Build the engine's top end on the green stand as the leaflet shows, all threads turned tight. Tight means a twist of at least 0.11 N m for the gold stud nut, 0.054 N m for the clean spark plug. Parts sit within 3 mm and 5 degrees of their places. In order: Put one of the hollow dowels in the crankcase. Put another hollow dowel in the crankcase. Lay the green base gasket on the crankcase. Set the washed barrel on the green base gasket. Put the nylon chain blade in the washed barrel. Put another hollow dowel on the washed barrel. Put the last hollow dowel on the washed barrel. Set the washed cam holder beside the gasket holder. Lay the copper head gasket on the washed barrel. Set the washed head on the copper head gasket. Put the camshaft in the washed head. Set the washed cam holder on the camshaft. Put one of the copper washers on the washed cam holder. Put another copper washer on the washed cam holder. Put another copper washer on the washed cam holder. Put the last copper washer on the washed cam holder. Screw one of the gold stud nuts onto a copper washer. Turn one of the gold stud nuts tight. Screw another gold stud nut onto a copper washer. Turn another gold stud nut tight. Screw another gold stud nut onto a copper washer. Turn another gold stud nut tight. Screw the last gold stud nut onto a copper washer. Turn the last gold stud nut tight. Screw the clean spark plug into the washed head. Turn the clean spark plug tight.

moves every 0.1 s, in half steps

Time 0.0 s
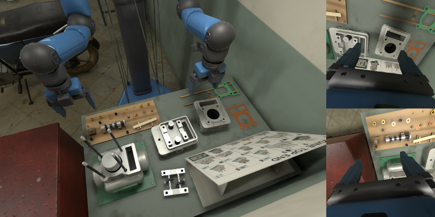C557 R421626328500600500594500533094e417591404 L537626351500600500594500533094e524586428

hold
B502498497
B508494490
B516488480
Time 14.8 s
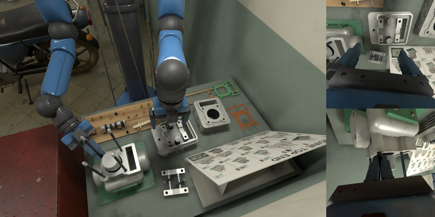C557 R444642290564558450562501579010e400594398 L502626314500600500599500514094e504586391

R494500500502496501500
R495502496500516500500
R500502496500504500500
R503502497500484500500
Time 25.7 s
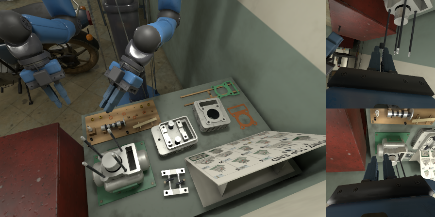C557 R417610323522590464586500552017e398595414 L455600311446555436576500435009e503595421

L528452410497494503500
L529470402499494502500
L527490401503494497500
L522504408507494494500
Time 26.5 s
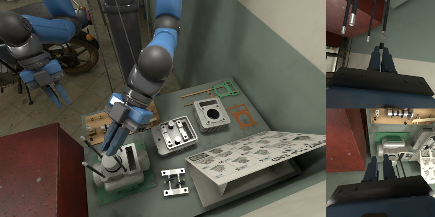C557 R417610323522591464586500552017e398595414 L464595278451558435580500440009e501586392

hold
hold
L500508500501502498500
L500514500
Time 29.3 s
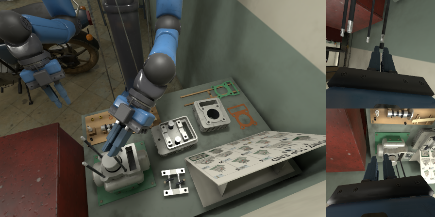C557 R417610323522591464586500552017e398595414 L464597278447549431580500440009e502588396

L499510502
L500510500
L500508500
hold
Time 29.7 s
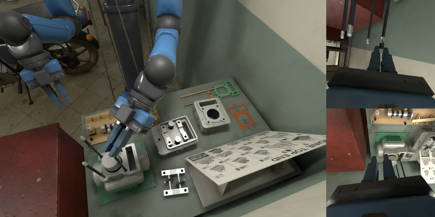C557 R417610323522590464586500552017e398595414 L464598279447549430580500440009e502589397

hold
L498500499
L498496499
L498490499
L498482499
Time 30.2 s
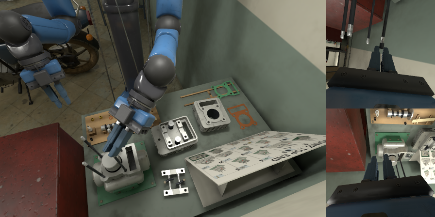C557 R417610323522591464586500552017e398595414 L464598279448550431580500440009e502589396

L500478500
L501488503
hold
hold
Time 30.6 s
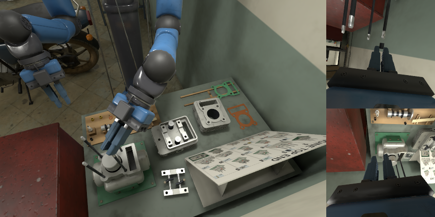C557 R417610323522590464586500552017e398595414 L464595279447549430580500440009e502588396

L500500500
hold
hold
L499506502
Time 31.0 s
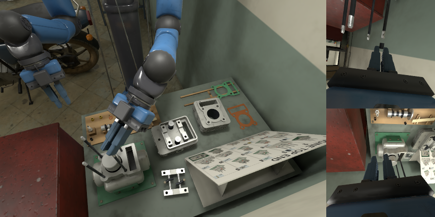C557 R417610323522591464586500552017e398595414 L464595278447549431580500440009e502588396

L500514500
L500514500
L500512500
L500510500
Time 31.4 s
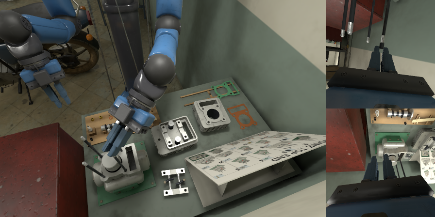C557 R417610323522591464586500552017e398595414 L464597278447549431580500440009e502589396

L500508500
L500504500
hold
hold
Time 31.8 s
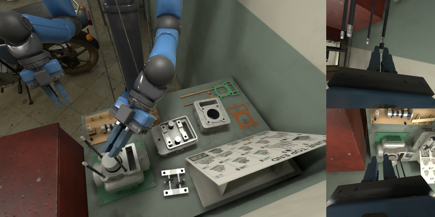C557 R417610323522590464586500552017e398595414 L464598278447549430580500440009e502589397

L500500500
L500496500
L500488500
L500482500
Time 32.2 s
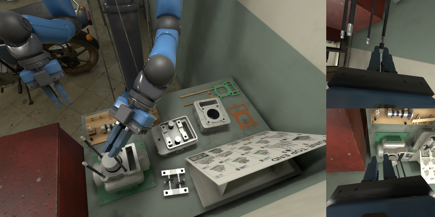C557 R417610323522591464586500552017e398595414 L464597278447550431580500440009e502589396

L499480502
L500488504
L499494502
hold
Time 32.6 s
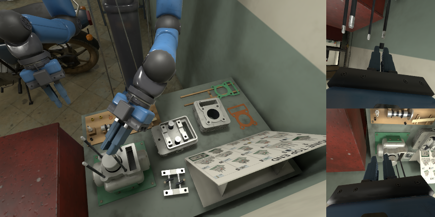C557 R417610323522590464586500552017e398595414 L464595279447549430580500440009e502588396

hold
hold
hold
hold
hold
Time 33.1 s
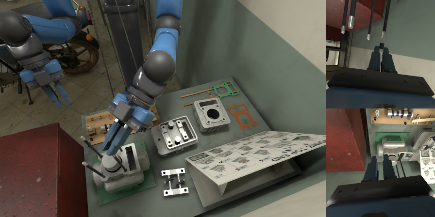C557 R417610323522591464586500552017e398595414 L464595278447549431580500440009e502588396

L502500501
hold
hold
hold
L499506502
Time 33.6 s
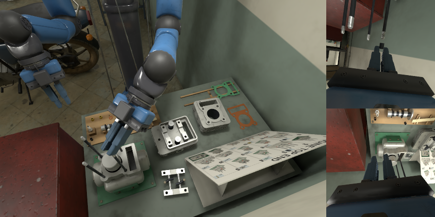C557 R417610323522591464586500552017e398595414 L464595279447549431580500440009e502588396

L499512502
L500514500
L500510500
L502506501500494500500
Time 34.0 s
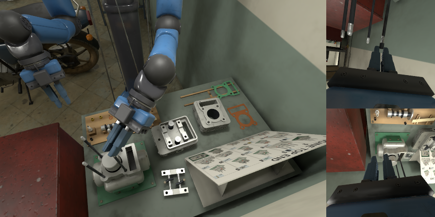C557 R417610323522591464586500552017e398595414 L464598279448549430580500440009e502589397

L502504501500492500500
L499502502500504500500
L499500502500516500500
L500500500500504500500
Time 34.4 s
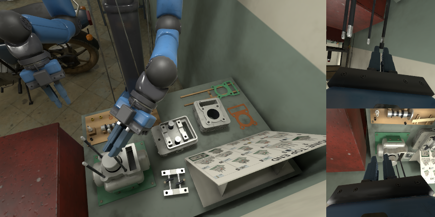C557 R417610323522591464585500552017e398595414 L464598279445549432578500438009e502588396

L501502498500488500500
L500502500500496500500
L500504500501512498500
L502504501503502499500
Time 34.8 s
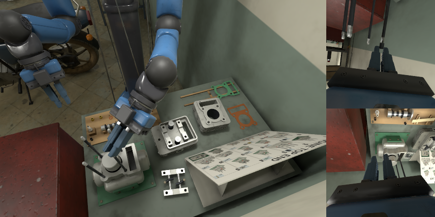C557 R417610323522590464586500552017e398595414 L464598279446549432578500437009e502588396

L502506501502486501500
L500506500500492500500
L500504500500504500500
L500502500500506500500
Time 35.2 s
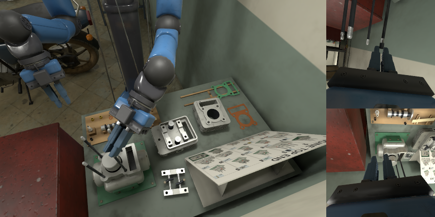C557 R417610323522591464585500552017e398595414 L464599279448549430580500441009e502589397

hold
hold
L500512500
L500524500501500498500
